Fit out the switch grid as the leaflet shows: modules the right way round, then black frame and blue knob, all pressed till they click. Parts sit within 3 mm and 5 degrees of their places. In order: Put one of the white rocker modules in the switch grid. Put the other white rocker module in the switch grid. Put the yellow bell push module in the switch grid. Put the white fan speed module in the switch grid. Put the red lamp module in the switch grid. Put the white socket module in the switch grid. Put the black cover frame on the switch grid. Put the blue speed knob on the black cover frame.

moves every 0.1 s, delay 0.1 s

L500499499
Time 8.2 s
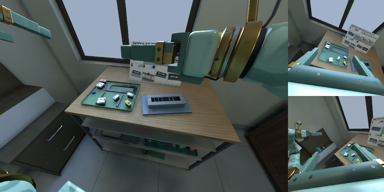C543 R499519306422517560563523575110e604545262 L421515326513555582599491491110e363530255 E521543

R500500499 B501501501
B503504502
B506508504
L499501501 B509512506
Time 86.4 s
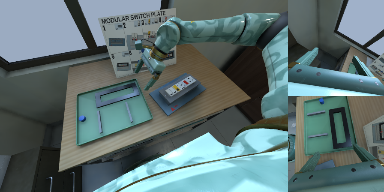C557 R491588328452586482460497592107e591532322 L376511248452555568578491562110e384526157 E477557

R444501490499504500500e448498516
R445501490499503500500e448498512
R448504491499502500500e450502508
R453508492e454506504
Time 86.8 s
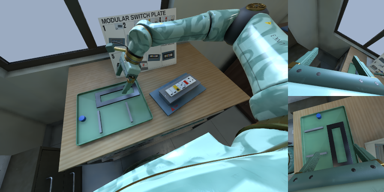C557 R471589324452586482464499593107e569531329 L376511248452555568578491562110e384526157 E477557

R467512494500501501500e468508501
R482514496
R494510498
hold
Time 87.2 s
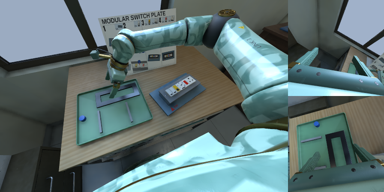C557 R456594322451585482465500594107e554535330 L375512249452555568578491562110e384526157 E477557

R500500500
hold
hold
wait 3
R501507500
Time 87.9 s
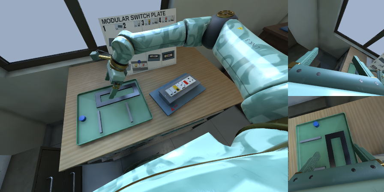C557 R455595322451585482465500594107e554535330 L375512249452555568578491562110e384526157 E477557

R502515501
R502522501500499500500
R502524501499499499500
R501525500
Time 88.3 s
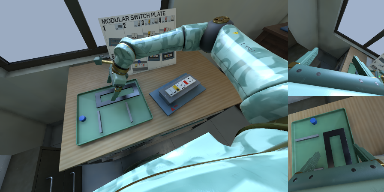C557 R456600322451585482465500594107e554538330 L375512249452555568578491562110e384526157 E477557

R500523500
R500517500
R501511500
R500506500
